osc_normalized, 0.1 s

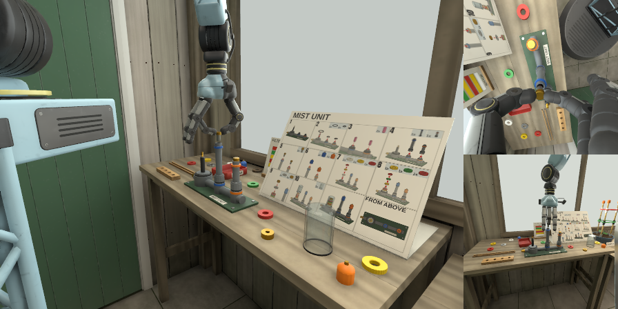R 501 -204 203, 0 0 -100, -61 80 0, 12, tips 0 -20 158, 30 96 176, 0 15 160, -30 94 177. Camera -216 -461 312, 93 28 -23, 28 -96 -1

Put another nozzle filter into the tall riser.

[0.001, 0.000, -0.014, 0.000, 0.000, 0.000, 1.00, 0.000, 0.000, 0.000, 0.000, 0.000, 0.000, 0.000, 0.000, 0.000, 0.000, 0.000, 0.000]
